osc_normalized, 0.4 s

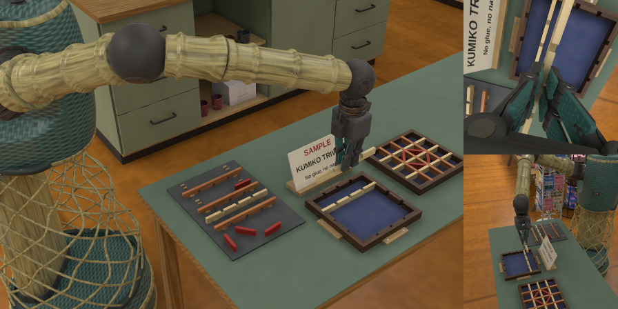R 933 -306 163, 2 2 -100, 62 -78 -1, 7. Base. Camera 747 -1398 982, -7 80 -59, 100 7 -3

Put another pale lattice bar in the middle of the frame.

[0.259, -0.041, -0.472, 0.002, -0.012, 0.002, 0.99, 0.000, 0.000, 0.000]
